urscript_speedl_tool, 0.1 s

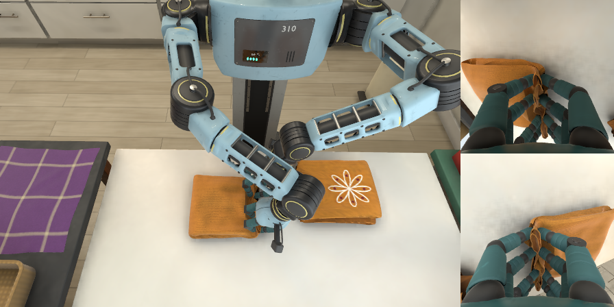R 61 725 254, -36 93 9, -93 -36 2, 1, tips 19 -11 128, 19 6 127, -19 8 129, -19 -9 129. L 60 725 350, -38 92 -8, 92 36 -13, 2, tips 18 11 128, 19 -7 128, -19 -9 129, -19 9 128. Base. Camera 749, -1 84 54, 100 1 0

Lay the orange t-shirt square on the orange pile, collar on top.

speedl(in_tool([-0.004, 0.022, -0.052, 0.17, 0.00, -0.02]), a=5) # right
rq_move(255) # right
set_thumb([0.000, 0.000, 0.000]) # right
set_index([0.000, 0.000, 0.000]) # right
set_middle([0.000, 0.000, 0.000]) # right
set_ring([0.000, 0.000, 0.000]) # right
speedl(in_tool([-0.008, -0.023, -0.048, -0.20, -0.05, 0.05]), a=5) # left
rq_move(255) # left
set_thumb([-0.001, 0.019, 0.019]) # left
set_index([0.000, -0.029, 0.030]) # left
set_middle([0.000, -0.025, 0.026]) # left
set_ring([0.000, 0.029, 0.026]) # left
set_base([0.000, 0.000, 0.00])
